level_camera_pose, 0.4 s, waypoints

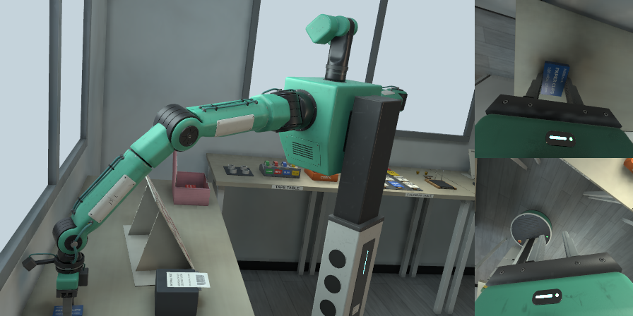R 382 409 2100, 0 100 -1, 67 0 74, 36. L -346 723 1023, 0 100 1, -24 -1 97, 44. Base. Camera 737, 3 26 97, 99 -12 0
R595602775500600499567500574036 L414681506500600501476499597044 B500500500

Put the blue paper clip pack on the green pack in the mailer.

R596602775 L413662513500600501476499597039
